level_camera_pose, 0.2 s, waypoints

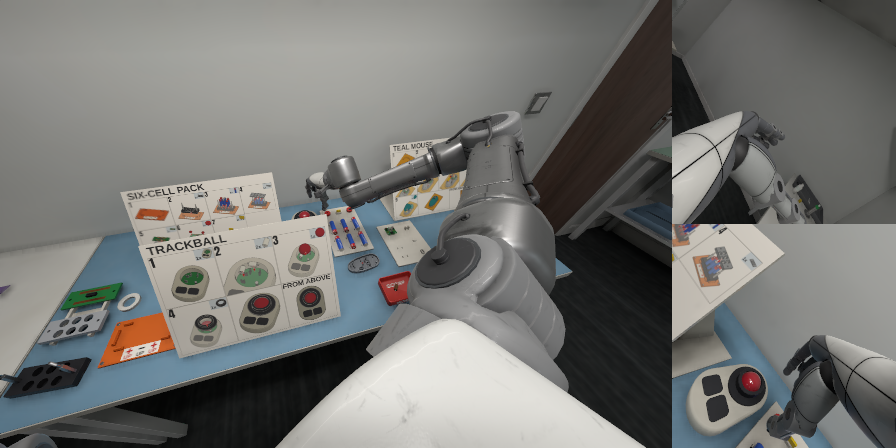R -71 509 655, -7 99 16, -62 -16 77, 43, tips 12 10 134, 16 91 135, 7 47 80, -11 43 71. L -579 124 -99, -94 9 33, 34 0 94, 104, tips 9 10 133, 25 -112 135, 6 -113 135, -11 -113 131. Base. Head -46 43. Camera 637, 0 69 72, 100 0 0
R482627414493599516438484577043t500500500i500500500m500500500r500500500 L355531225406509533534500594104t500500500i500500500m500500500r500500500 B500500500 E500500

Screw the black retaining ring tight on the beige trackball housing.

R490622411490596524437475573043i501501500m500501499 E501500
